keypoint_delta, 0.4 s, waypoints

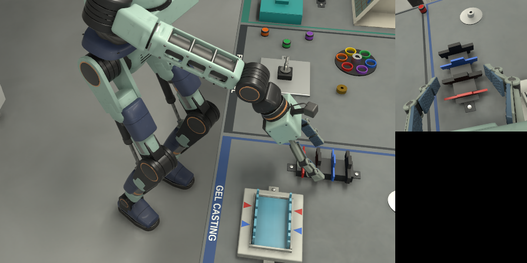R 287 1001 845, 61 79 -9, -14 0 -99, 100. Base. Camera 1850, 0 73 68, 100 0 0

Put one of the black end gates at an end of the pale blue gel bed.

R500505498499499497502502506 B500500500
